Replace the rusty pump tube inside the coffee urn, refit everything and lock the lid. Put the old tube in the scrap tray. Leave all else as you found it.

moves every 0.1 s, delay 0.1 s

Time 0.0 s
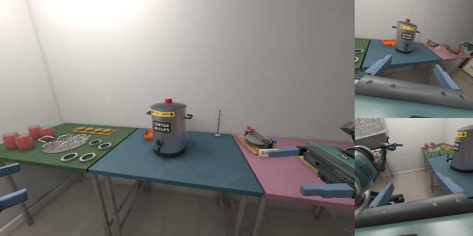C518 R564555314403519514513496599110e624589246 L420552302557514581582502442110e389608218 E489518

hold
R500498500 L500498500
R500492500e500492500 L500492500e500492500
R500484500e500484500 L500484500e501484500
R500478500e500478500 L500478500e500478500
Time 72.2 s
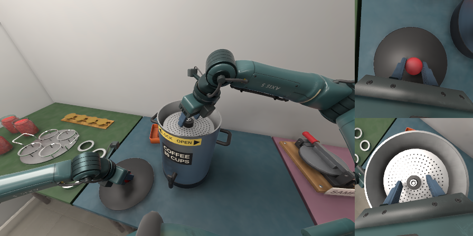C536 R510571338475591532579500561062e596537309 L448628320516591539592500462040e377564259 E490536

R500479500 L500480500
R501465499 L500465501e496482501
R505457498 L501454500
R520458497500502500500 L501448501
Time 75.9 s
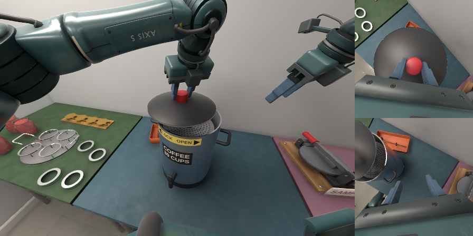C536 R571544330481591536588500547062e628538271 L505547339485591539594500535040e444513294 E490536

L508513498
L501513500
L500510500
L500508500
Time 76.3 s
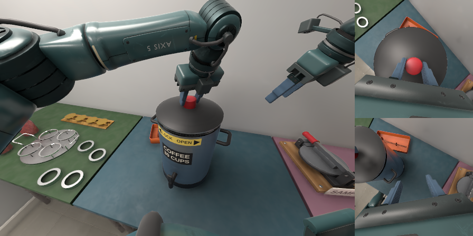C536 R571544330481591536588500547062e628538271 L510552338485591539594500535040e448515295 E490536

L500508499
hold
hold
L500503500500502500500
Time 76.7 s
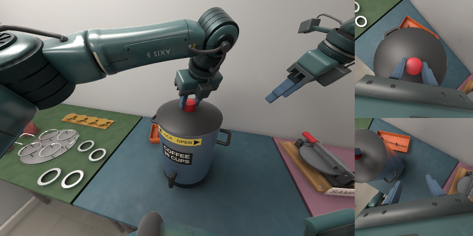C536 R571544330481591537588500547062e628538271 L510554338486591540594500535040e447516295 E490536

L501504500500506500500
L501504501500512500500
L501504500500517500500
L501504500500519500500
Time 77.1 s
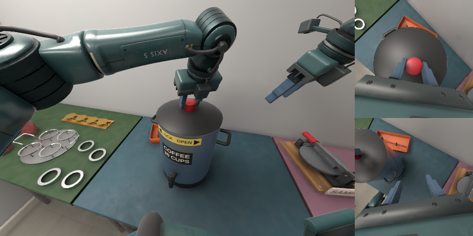C536 R571544330481591537588500547062e628538271 L511554338490591541597500523040e444517296 E490536

L501504500500519500500
L501504500500519500500
L501504500500520500500
L501504500500520501500
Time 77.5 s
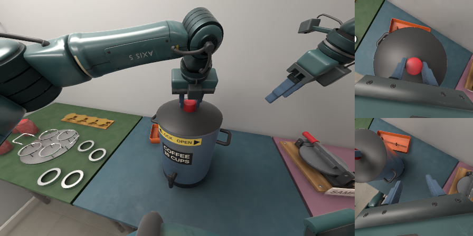C536 R571544330481591536588500547062e628538271 L511555338502591542600500496040e437519296 E490536

L501504500500519501500
L501504500500519501500
L501504499500519501500
L501504499500519501500
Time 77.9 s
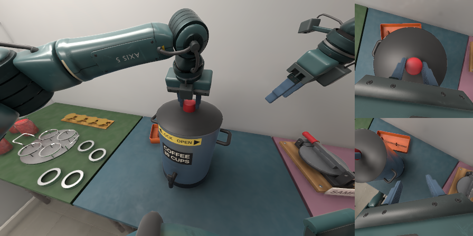C536 R571544330481591536588500547062e628538271 L511555338512591541596500471040e434521296 E490536

L501504499500519501500
L501504499500520501500
L501504499500520501500
L501504499500519501500
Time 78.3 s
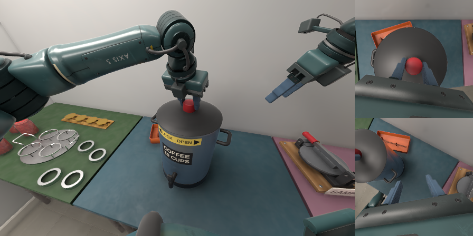C536 R571544330481591536588500547062e628538271 L512555338524591535582500443040e429525297 E490536

L500504499500519501500
L500504499500519501500
L500504499500519501500
L500504499500519501500
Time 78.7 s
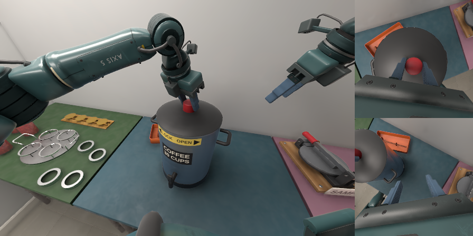C536 R571544330481591536588500547062e628538271 L512555338532591528566500425040e427527297 E490536

L500504499500520501500
L500504499500520501500
L500504499500519501500
L500504499500516501500
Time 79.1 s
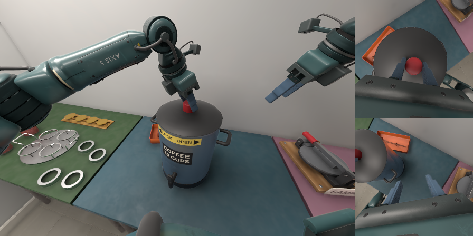C536 R571544330481591536588500547062e628538271 L512555337538591517540500409040e427531298 E490536

L499504499500512501500
L499504499500507501500
R500500501
hold
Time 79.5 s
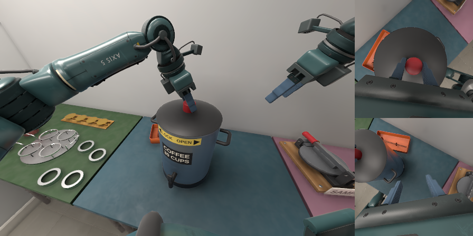C536 R571544330481591537588500547062e628538271 L512555337540591513532500405040e427532298 E490536

hold
L500505500500506501530
hold
L500502499500504500500
hold
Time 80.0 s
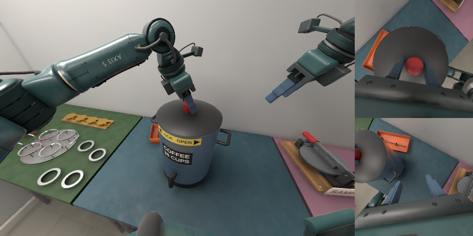C536 R571544330481591536588500547062e628538271 L512556337540591512528500404059e427532298 E490536

hold
hold
L500499501
L500492500
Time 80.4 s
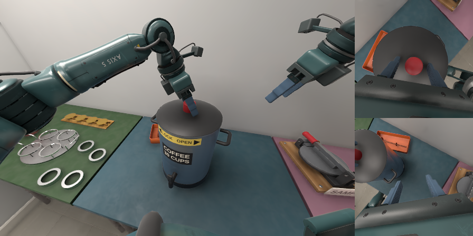C536 R571544330481591536588500547062e628538271 L512556337540591512527500404070e427532298 E490536

L499482500
L493471502500499500500
L485465504500497500500
L471468508500494500500
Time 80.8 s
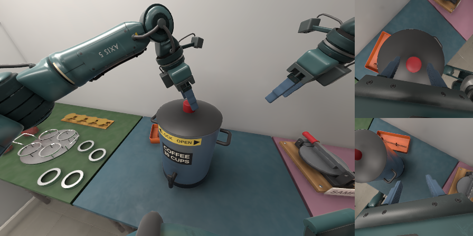C536 R571544330481591536588500547062e628538271 L510547337540591512528500404070e428526297 E490536

L459477511500492500500
L454483512500492500500
L457486511500492500500
L468489509500494500500
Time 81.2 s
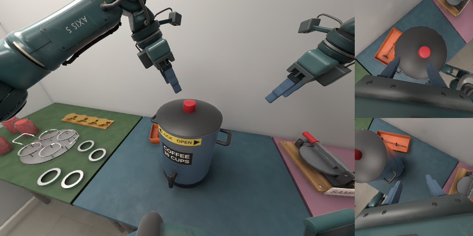C536 R571544330481591536588500547062e628538271 L493537342538591516538500408070e418523293 E490536

L478493506500496500500
L489497503
L496499501
hold
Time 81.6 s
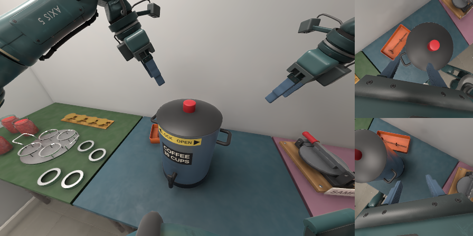C536 R571544330481591536588500547062e628538271 L485535344538591518543500410070e415523292 E490536

hold
hold
hold
hold
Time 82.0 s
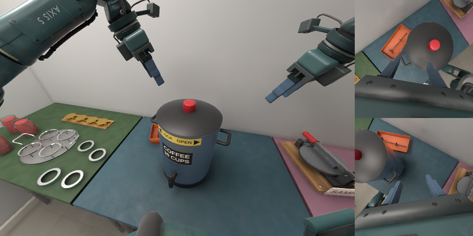C536 R571544330481591536588500547062e628538271 L485535344538591518543500410070e415523292 E490536

hold
hold
hold
hold
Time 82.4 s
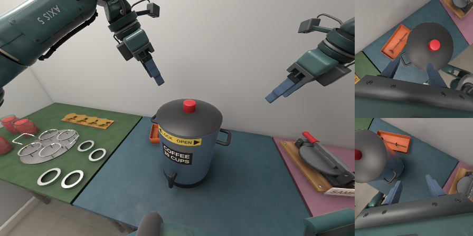C536 R571544330481591536588500547062e628538271 L485535344538591518543500410070e415523292 E490536

done
